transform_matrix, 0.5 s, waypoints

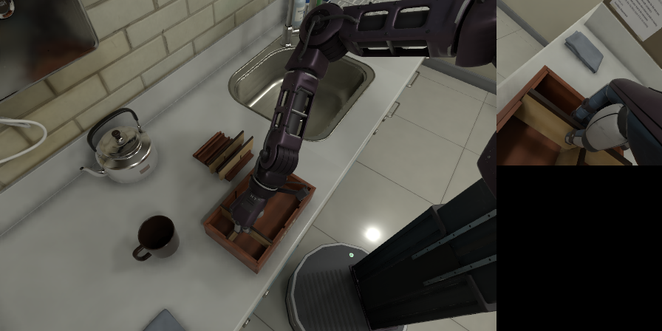R 454 -117 76, 3 0 -100, 76 65 2, 1, tips 12 32 105, 20 44 106, 5 46 106, -9 35 49, -18 34 44. Base. Camera 501 129 727, -9 -54 -84, -99 13 2
matrix: -0.651 0.759 0.026 0.454 0.759 0.651 0.000 -0.117 -0.017 0.019 -1.000 0.076; gripper: 0.001; thumb: 0.012 0.032 0.105; index: 0.020 0.044 0.106; middle: 0.005 0.046 0.106; ring: -0.009 0.035 0.049; little: -0.018 0.034 0.044
base: 0.000 0.000 0.000

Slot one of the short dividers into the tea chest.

matrix: -0.650 0.759 0.025 0.454 0.760 0.650 -0.001 -0.117 -0.017 0.019 -1.000 0.063; gripper: 0.000; thumb: 0.013 0.043 0.102; index: 0.019 0.039 0.104; middle: 0.005 0.041 0.104
